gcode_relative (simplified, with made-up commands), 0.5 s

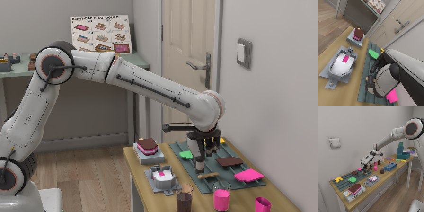R 626 -7 918, 8 1 -100, 21 98 2, 0, tips 25 50 153, 26 81 155, 9 62 102, -14 57 91, -30 56 82. Base. Camera 247 -1126 1538, 21 92 -33, 98 -22 0

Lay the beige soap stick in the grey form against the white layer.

G91 G1 X16.9 Y-2.2 Z-12.0 A-0.2 B-0.5 C12.2 S4.5
M100 (thumb) -0.5 -2.3 1.5
M100 (index) -0.5 3.1 1.7
M100 (middle) 0.0 0.0 3.4
M100 (ring) 0.0 0.0 2.5
M100 (little) -0.3 -0.5 3.4
